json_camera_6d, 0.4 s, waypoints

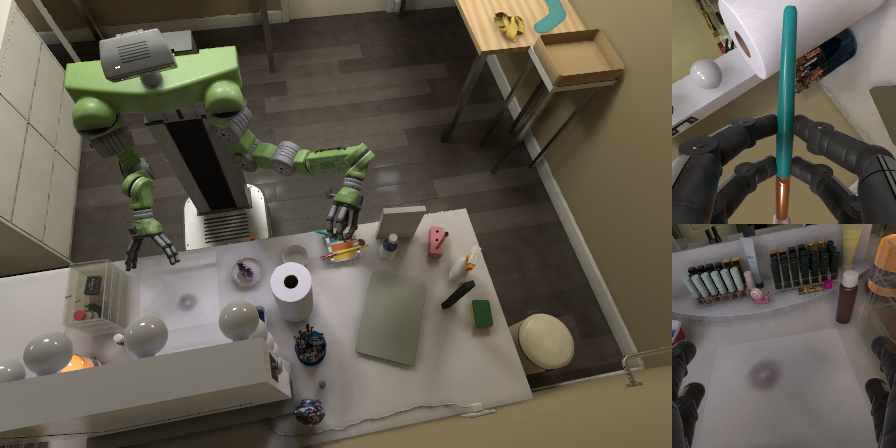R -607 130 1346, 14 98 11, -99 14 3, 126, tips 18 -74 147, 18 74 147, -18 74 147, -18 -74 146. L 9 36 1252, -26 96 -7, 56 21 80, 5, tips 19 11 146, 18 -10 146, -18 -10 146, -18 11 146. Base. Camera 1472, 3 -43 -90
{"right": {"position": [-0.607, 0.130, 1.346], "rotation": [-0.019, 0.113, -0.993, -0.990, 0.140, 0.035], "gripper": 0.126, "thumb": [0.018, -0.074, 0.147], "index": [0.018, 0.074, 0.147], "middle": [-0.018, 0.074, 0.147], "ring": [-0.018, -0.074, 0.146]}, "left": {"position": [0.009, 0.036, 1.252], "rotation": [-0.787, -0.170, 0.593, 0.559, 0.209, 0.802], "gripper": 0.005, "thumb": [0.019, 0.011, 0.146], "index": [0.018, -0.010, 0.146], "middle": [-0.018, -0.010, 0.146], "ring": [-0.018, 0.011, 0.146]}, "base": [0.000, 0.000, 0.000]}

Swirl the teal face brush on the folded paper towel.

{"right": {"position": [-0.600, 0.130, 1.346], "rotation": [-0.015, 0.113, -0.994, -0.990, 0.136, 0.031], "gripper": 0.126, "thumb": [0.018, -0.074, 0.147], "index": [0.018, 0.074, 0.147], "middle": [-0.018, 0.073, 0.147], "ring": [-0.018, -0.074, 0.146]}, "left": {"position": [0.017, 0.039, 1.256], "rotation": [-0.790, -0.173, 0.588, 0.554, 0.212, 0.805], "gripper": 0.000, "thumb": [0.019, -0.012, 0.134], "index": [0.018, 0.021, 0.127], "middle": [-0.018, 0.021, 0.128], "ring": [-0.018, -0.021, 0.126]}, "base": [0.000, -0.002, 0.000]}
